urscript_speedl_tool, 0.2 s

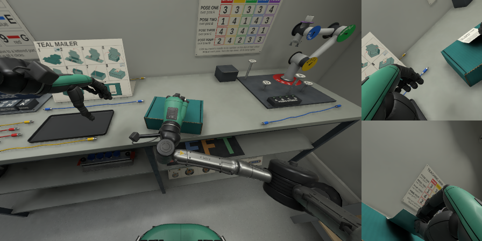R -22 300 389, 14 50 85, 8 -86 50, 0, tips 16 43 123, 20 53 125, 4 54 125, -12 49 122, -28 50 110. L -263 245 308, 11 99 12, -21 14 -97, 76, tips 15 -1 125, 21 -93 126, 4 -92 125, -12 -93 121, -28 -94 107. Base. Head 0 36. Camera 415, 0 71 70, 100 0 0

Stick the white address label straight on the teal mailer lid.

speedl(in_tool([0.000, -0.084, 0.010, 0.02, 0.00, 0.00]), a=5) # right
rq_move(255) # right
set_thumb([-0.003, -0.005, 0.003]) # right
set_index([0.001, 0.005, 0.001]) # right
set_middle([0.000, 0.000, 0.000]) # right
set_ring([0.000, 0.000, 0.000]) # right
set_little([0.000, 0.000, 0.000]) # right
speedl(in_tool([0.000, 0.000, 0.000, 0.00, 0.00, 0.00]), a=5) # left
rq_move(52) # left
set_thumb([0.000, 0.000, 0.000]) # left
set_index([0.000, 0.000, 0.000]) # left
set_middle([0.000, 0.000, 0.000]) # left
set_ring([0.000, 0.000, 0.000]) # left
set_little([0.000, 0.000, 0.000]) # left
set_base([0.000, 0.000, 0.00])
set_head([0.00, 0.00])
